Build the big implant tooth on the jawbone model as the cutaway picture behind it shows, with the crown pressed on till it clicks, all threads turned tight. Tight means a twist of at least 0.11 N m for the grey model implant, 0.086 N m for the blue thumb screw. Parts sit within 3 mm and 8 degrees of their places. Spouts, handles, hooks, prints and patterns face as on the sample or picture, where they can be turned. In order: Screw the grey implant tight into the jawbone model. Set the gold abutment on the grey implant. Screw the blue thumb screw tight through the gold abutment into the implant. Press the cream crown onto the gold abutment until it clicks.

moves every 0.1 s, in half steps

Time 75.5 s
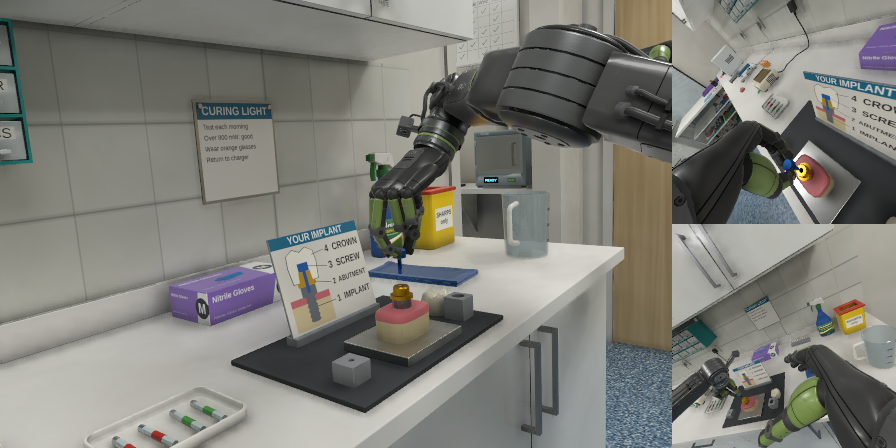C508 R613481468425545451446502584096t515488623i521606624m504606625r487607622l472604602e702525473 L517533432500600501586500550011t515466624i524439625m506441625r490457556l478458551e548489369

hold
hold
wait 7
L501502494
L501508494
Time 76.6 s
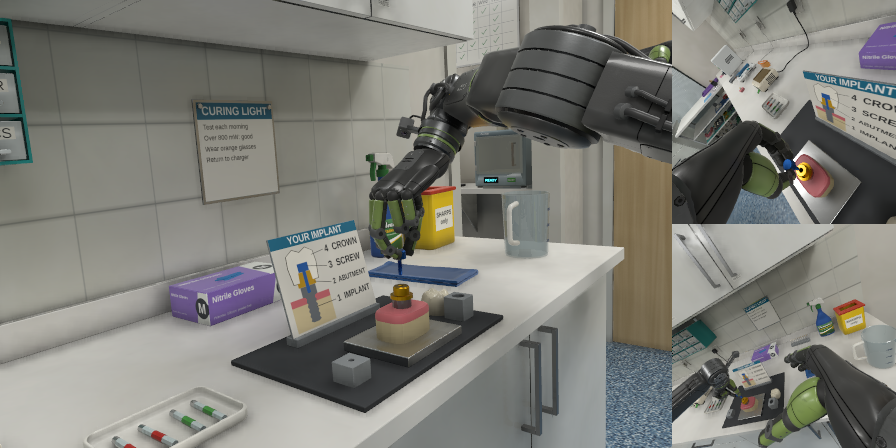C508 R613482468425545451446502584096t515488623i521606624m504606625r487607622l472604602e702525473 L517533432500600500586500550011t515466624i524439625m506441625r490457556l478458551e547489368

L499516493503500500500
L501522492504500499500
L501518494
L500510497
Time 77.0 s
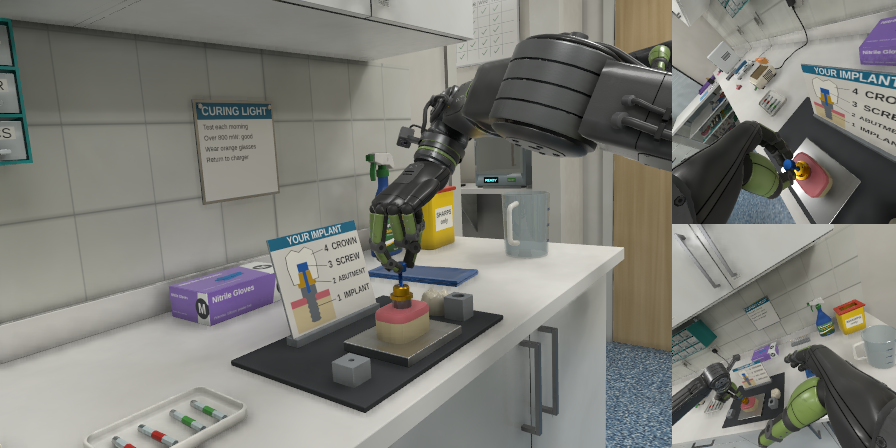C508 R613481468425545451446502584096t515488623i521606624m504606625r487607622l472604602e702525473 L516538431501600502586498550011t515466624i524439625m506441625r490457556l478458551e545491367

hold
hold
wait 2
L500502497
L500508497t502491497
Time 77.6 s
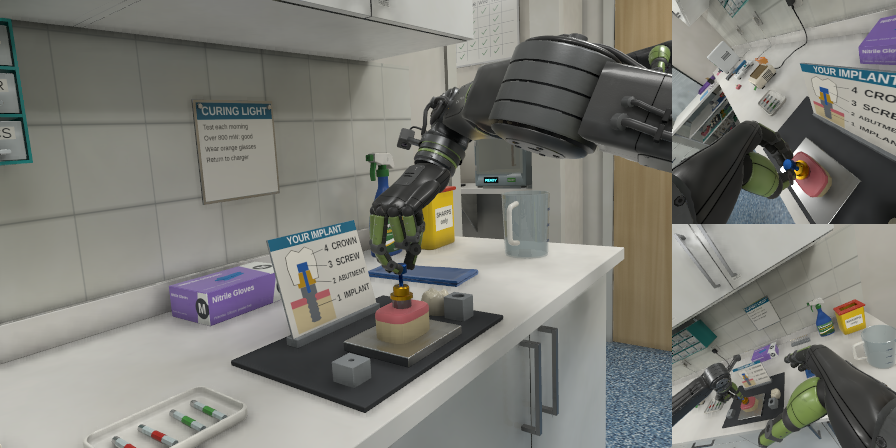C508 R613481468425545451446502584096t515488623i521606624m504606625r487607622l472604602e702525473 L517538431501600502586498550011t515466624i524439625m506441625r490457556l478458551e545491367

L502516496
L502518496
L500512497
L500506497500508500500
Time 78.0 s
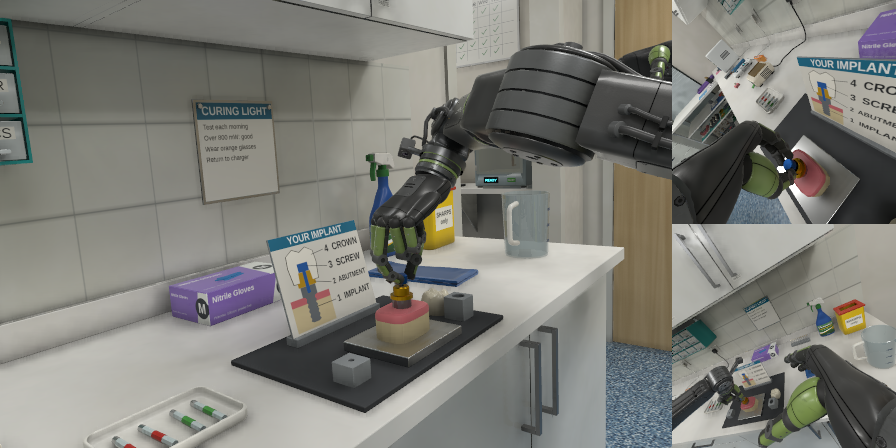C508 R613482468425545451446502584096t515488623i521606624m504606625r487607622l472604602e702525473 L517542431501600502586498550011t516466624i524439625m506441625r490457556l478458551e545493366

L500502497500544500500e482492463
L499498496502584499500
L499500496502604499500
L497500497502610499500e463508406
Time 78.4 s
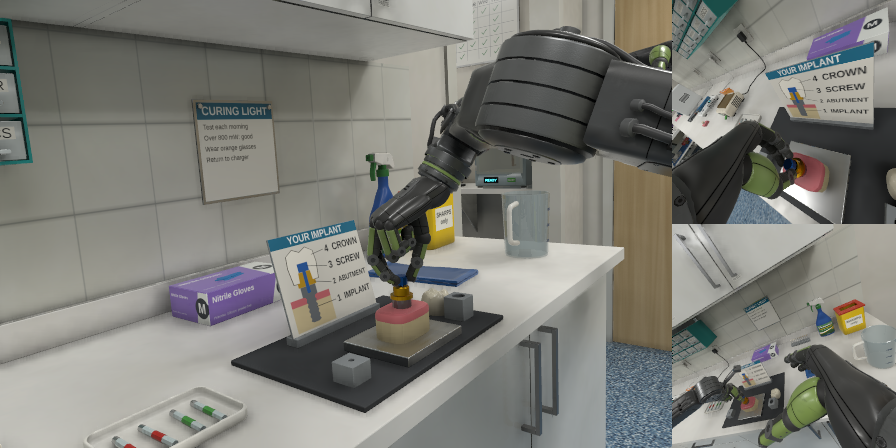C508 R613481468425545451446502584096t515488623i521606624m504606625r487607622l472604602e702525473 L516542431502600502600498510011t517466624i524439625m506442624r490457556l478458551e538492353

L497498497502610499500
L500500497502608499500
L500500497502602499500
L500498497502596499500e487530459
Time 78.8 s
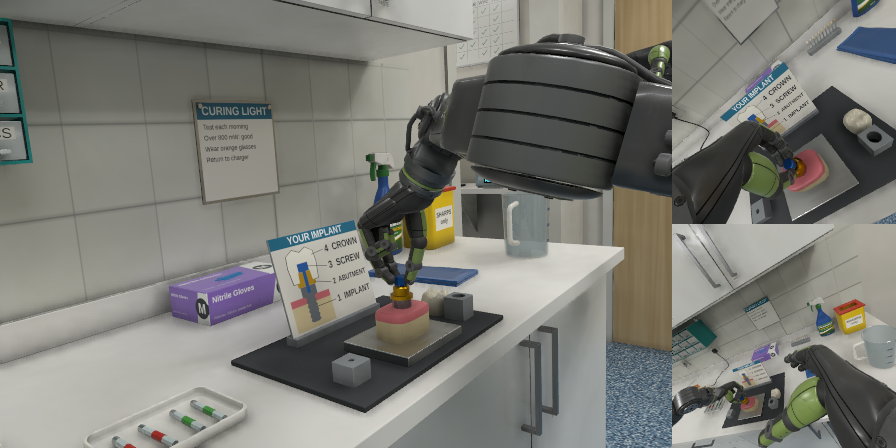C508 R612481468425545451446502584096t515488623i521606624m504606625r487607622l472604602e702525473 L516543431503600500568498427011t517466624i524439625m506442624r490457556l478458551e532497336

L500500500502590499500t499492498i499507498m500502499
L500500500502586499500
L502498499502586499500
L500498500500590500500e498554541
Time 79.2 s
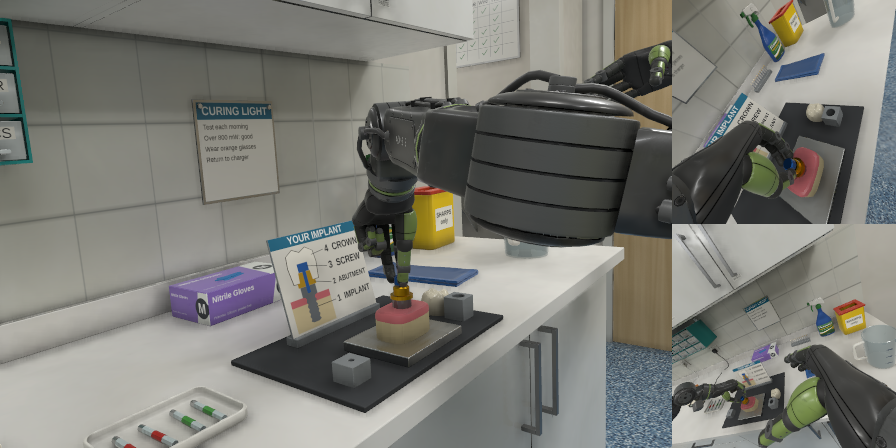C508 R613481468425545451446502584096t515488623i521606624m504606625r487607622l472604602e702525473 L516543431502600499508499400011t516466624i524439625m506441625r490457556l478458551e531504335

L500498500500592500500t500493498i499506498e504560564
L502500499502564499500t500497499i499502499m500501499
L503500497502526499500t500501500i500499500m500499500
Lt500503500i500497500m500497500
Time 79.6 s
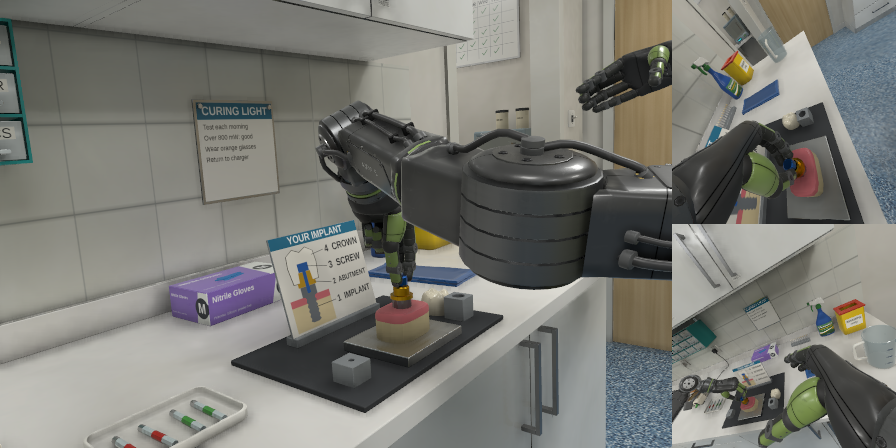C508 R612482468425545451446502584096t515488623i521606624m504606625r487607622l472604602e702525473 L515543432501600499463499407012t516467624i524438625m506441624r490457556l478458551e531512344

Lt500504500i500495500m500495500
Lt500506500i500495500m500493500r500500503l500501503
Li500497500m500493501r500501504
L500498500t499503500m500496501r500502507l501502506
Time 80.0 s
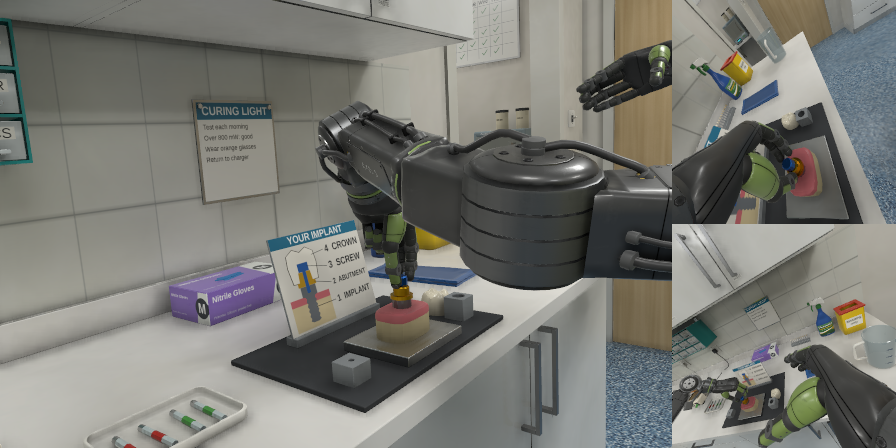C508 R613481468425545451446502584096t515488623i521606624m504606625r487607622l472604602e702525473 L516543431501600498463499407024t516472624i524433625m506433625r490458558l478459553e531512344

Ll500501504
Lm500501500r500500504l500500503
Lr500500502l500500502
Lr500500502
hold
